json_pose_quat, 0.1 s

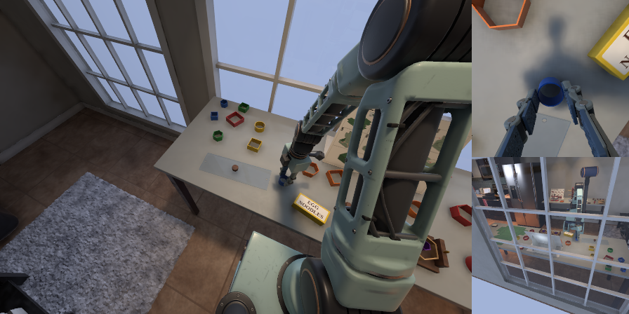R 395 116 52, -1 0 -100, -79 -61 0, 40. Base. Camera -14 165 710, 52 24 -82, 41 -91 0
{"arm": {"position": [0.395, 0.116, 0.052], "rotation": [0.001, 0.897, -0.442, -0.004], "gripper": 0.040}, "base": [0.000, 0.000, 0.000]}

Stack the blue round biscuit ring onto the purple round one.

{"arm": {"position": [0.394, 0.104, 0.082], "rotation": [0.000, 0.893, -0.450, -0.004], "gripper": 0.030}}
